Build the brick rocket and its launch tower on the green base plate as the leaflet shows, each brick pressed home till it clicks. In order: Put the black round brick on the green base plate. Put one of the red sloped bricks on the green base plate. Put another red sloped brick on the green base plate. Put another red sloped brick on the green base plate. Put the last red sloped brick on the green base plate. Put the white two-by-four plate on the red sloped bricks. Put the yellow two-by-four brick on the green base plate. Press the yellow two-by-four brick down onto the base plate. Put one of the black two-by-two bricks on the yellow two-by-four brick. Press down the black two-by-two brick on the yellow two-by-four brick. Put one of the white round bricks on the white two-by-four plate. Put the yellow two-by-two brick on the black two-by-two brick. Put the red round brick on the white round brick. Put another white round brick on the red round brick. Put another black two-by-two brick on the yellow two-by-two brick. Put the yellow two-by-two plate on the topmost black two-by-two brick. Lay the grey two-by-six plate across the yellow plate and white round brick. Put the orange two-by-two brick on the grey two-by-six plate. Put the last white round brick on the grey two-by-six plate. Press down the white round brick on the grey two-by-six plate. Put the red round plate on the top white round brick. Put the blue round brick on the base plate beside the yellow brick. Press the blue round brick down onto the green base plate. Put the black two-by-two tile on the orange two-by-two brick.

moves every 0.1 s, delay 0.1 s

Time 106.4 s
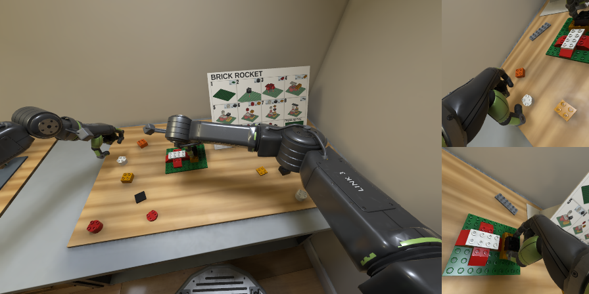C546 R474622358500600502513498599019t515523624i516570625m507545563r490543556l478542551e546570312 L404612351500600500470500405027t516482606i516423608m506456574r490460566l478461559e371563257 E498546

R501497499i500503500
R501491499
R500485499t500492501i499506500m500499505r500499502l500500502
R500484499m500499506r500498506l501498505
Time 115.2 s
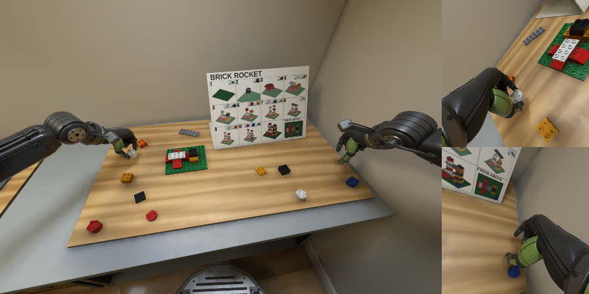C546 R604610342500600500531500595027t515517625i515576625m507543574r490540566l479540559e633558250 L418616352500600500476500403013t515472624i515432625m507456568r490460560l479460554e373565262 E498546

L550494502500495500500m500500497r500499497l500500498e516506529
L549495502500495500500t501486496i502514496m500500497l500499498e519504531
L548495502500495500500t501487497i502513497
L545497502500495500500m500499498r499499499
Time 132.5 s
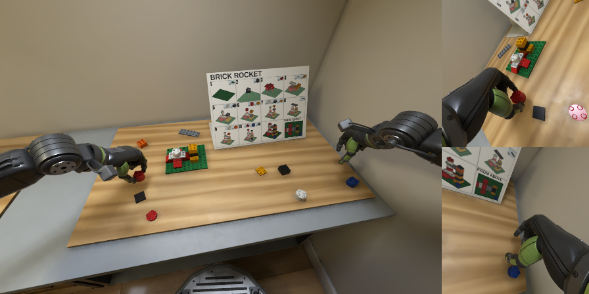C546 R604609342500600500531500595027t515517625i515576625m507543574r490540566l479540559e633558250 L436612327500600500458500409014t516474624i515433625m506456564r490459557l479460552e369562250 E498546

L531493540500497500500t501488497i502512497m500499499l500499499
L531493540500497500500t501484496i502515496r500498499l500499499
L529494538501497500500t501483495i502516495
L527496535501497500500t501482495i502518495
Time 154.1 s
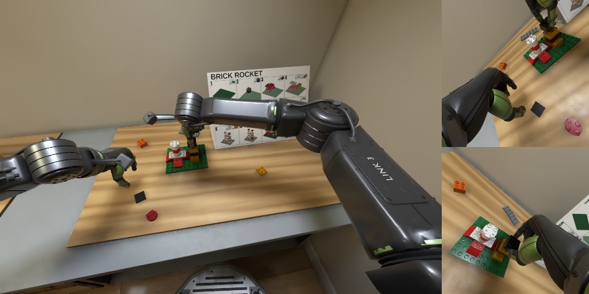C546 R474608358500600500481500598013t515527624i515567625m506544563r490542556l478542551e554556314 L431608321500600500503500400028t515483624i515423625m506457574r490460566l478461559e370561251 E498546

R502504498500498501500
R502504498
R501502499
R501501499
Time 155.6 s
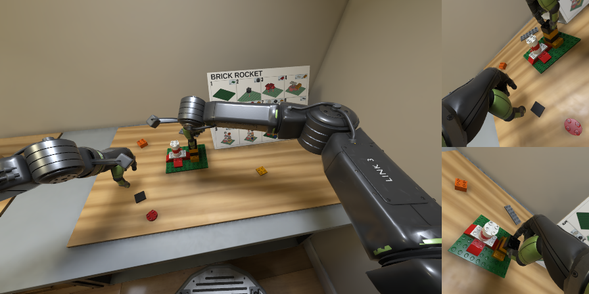C546 R474610358499600500479500598014t515527624i515567625m506545562r490543556l478542551e555558315 L431608321500600500503500400028t515483624i515423625m506457574r490460566l478461559e370561252 E498546

R503511498500500500500
R503513497
R504515497 L501499500
R504516497
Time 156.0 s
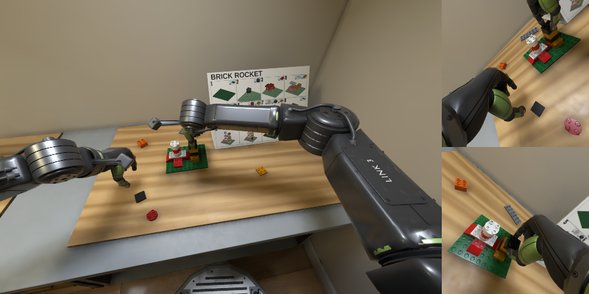C546 R474612358498600501479498598013t516528624i515567625m506545562r490543556l478542551e556559315 L431608321500600500503500400028t515483624i515423625m506457574r490460566l478461559e370562252 E498546

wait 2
Li500499500
Lt500506501i500492501
Lt500517501i500481501
Lt500524500i500476499
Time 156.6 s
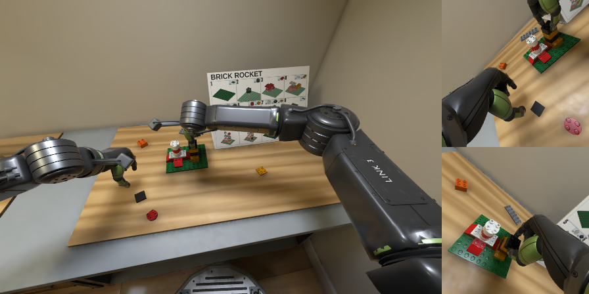C546 R474612358498600502479498598013t516529623i515568625m506545562r490543556l478542551e556559315 L431608321500600500503500400030t515484625i515421626m506457574r490460566l478461559e370562252 E498546

Lt501523498i501480497
hold
hold
hold
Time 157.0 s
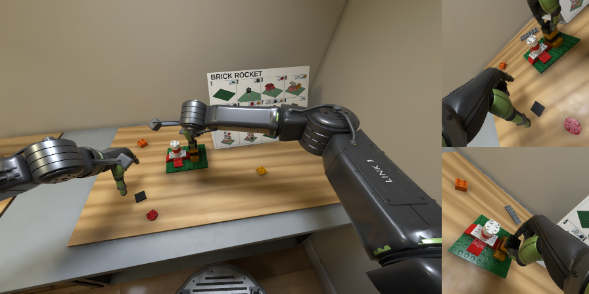C546 R474612358498600502479498598013t516529623i515568625m506545562r490543556l478542551e556559315 L431608321500600500503500400068t515510624i515397625m506457574r490460566l478461559e370562252 E498546

Lt500501500
R503514498t502525491i505472490 Lt500497501i500501500
R502508500t501509498i502490498
R501502501t500499500i500501500
R501500501t500497500i499503500
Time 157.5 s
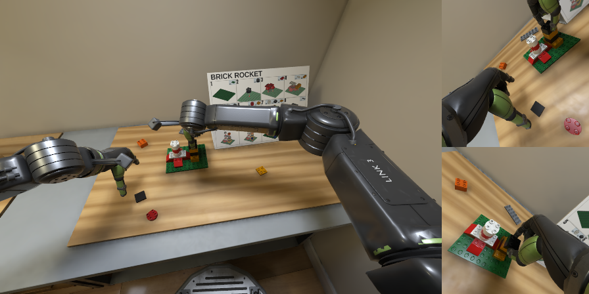C546 R474611358498600501479499598014t516528623i515568625m506545562r490543556l478542551e556558315 L431608321500600500503500400067t516510624i516401626m506457574r490460566l478461559e369561252 E498546

R501500500t499496500i499505500
R501498499t500491500i500509500m500499505r500500503l500498504
R501495498t499491500i500506500m500498507r500499504l500499503
R501484498t500494501i501503500m500499508r500497505l501498506
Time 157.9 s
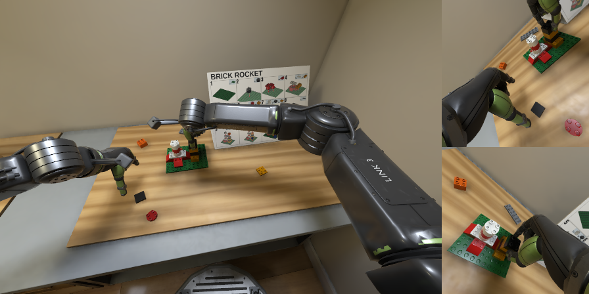C546 R474612358499600500479500598020t516524624i514572625m506545562r490543556l478542551e556558314 L431608321500600499503500400065t516509624i516402626m506457574r490460566l478461559e370561251 E498546

R505476498500502500500t500499501m500500506r500498505l500500503 L503499499500501500500t499493500i499501499
R523480494500508500500m500500505r500499505l500500503 L512500501500504500500t499487500i499508499
R542489490500514500500t500501500r500501503l500500502 L524502504500507500500t500488499
R552496489500517500500r500500502 L538504506500510500500t500490494
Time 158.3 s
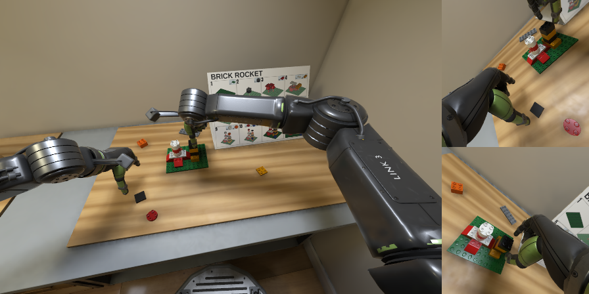C546 R476605357499600500482500598028t515517624i515577625m506544571r490540562l478540557e559554314 L432608321500600500502500400059t515505625i515405627m506457574r490460566l478461559e370562253 E498546

R554500488500518500500m500500501r500500502 L546505507500513500500t500489487i500507488e516509538
R554502488500518500500l501500501 L549505508501515500500t501489484i501511482e521509540
R554503488500518500500 L550505509501515500500t500495490i501510484e523509540
R554503488499518499500l500499501 L550506508500515500500t501496494i501502493
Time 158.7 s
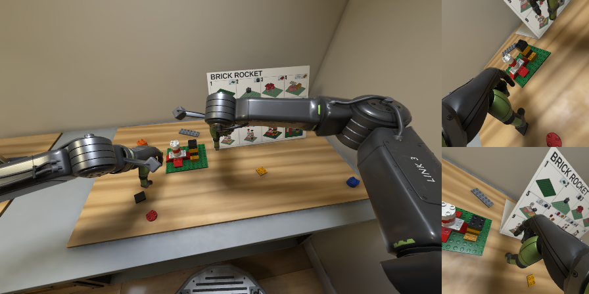C546 R501604352499600501511499599028t515517624i515577625m506543574r490540566l478540559e575553312 L452611325500600500481500402034t516487613i515419616m506457574r490460566l478461559e377566269 E498546

R555504487499519499500l500499501 L551505508500515500500t500499500i500500501
R554503488500519500500 L551505508501515500500t500494499i500505500m500500499r500500499l501500499
R553503488500518500500 L551506509501515500500t499499500i500502499m500500501r499500500l501500500
R554503487499518499500 L551506509500515500500t500494499i501506497m500500498r500500498l500500499
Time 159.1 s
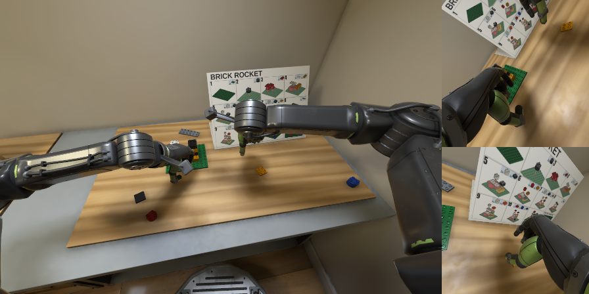C547 R521605348499600501535500594028t515517624i515577625m506543574r490540566l478539560e591554306 L471614328500600499462499407030t516484608i516422610m506457574r490460566l478461559e390571286 E498546

R554503487499518499500 L550505508500515499500t500501499i500498499m500500501r500500501l500500501e537504527
R553503488499518500500 L550505508501515499500e536501524
R552503488500518500500 L550505508501515499500t500503499
R552503488500518499500 L549506508500515500500i500499500
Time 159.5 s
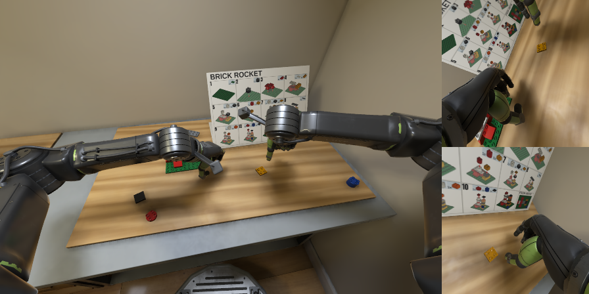C547 R545607342499600501559500581028t515517624i515577625m506543574r490540566l479539560e605555296 L493617332500600499442499419024t516480607i516425607m506457573r490460565l479461559e406573298 E498546

R552503488499518499500 L550506509500515500500
R552502488499518500500 L550505509501515499500
R551502488500518500500 L548506508501515499500
R551502488500518499500 L545507508500514499500
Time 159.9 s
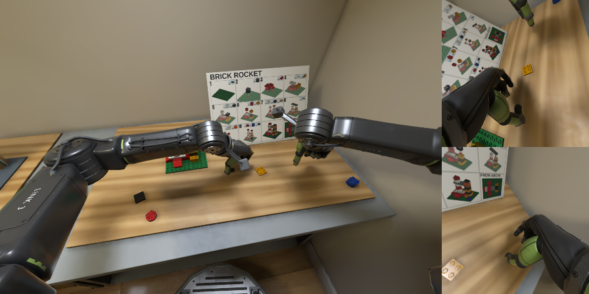C547 R571609337499600500581501558028t515517624i515577625m506543574r490540566l479539560e617556284 L519620337499600500423499437027t516483607i516423607m506457574r490460566l479461560e425574306 E498546

R551502488500518499500 L541508507500512499500e539501505
R551502488500518500500 L530509505501510499500
R550502488500517500500 L517508503501507499500
R548502489500517500500 L506505501
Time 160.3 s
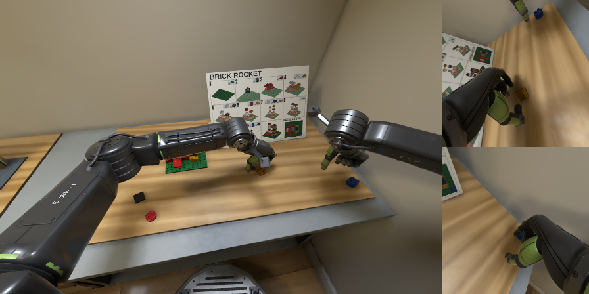C547 R595611332499600500594500534028t515517624i515577625m506543574r490540566l479539560e626557270 L536624340499600500412499453028t516483607i516423607m506457574r490460566l479461560e442575308 E498546

R544502490500516499500
R534501492500512499500
R523500494500508500500 L499499500500500500500
R512499496500505500500
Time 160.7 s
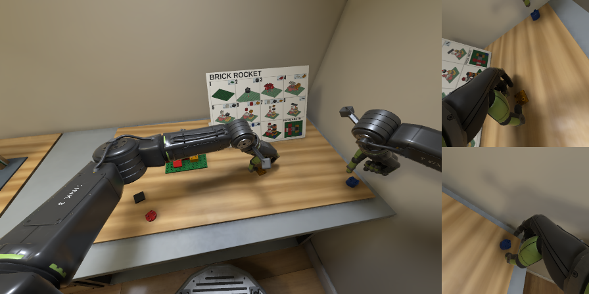C546 R614612328500600500599500512028t515517624i515577625m506543574r490540566l479539560e630557260 L538626341500600500411500455028t516483607i516423607m506457574r490460566l479461560e443576308 E498546

L499499499
hold
hold
hold
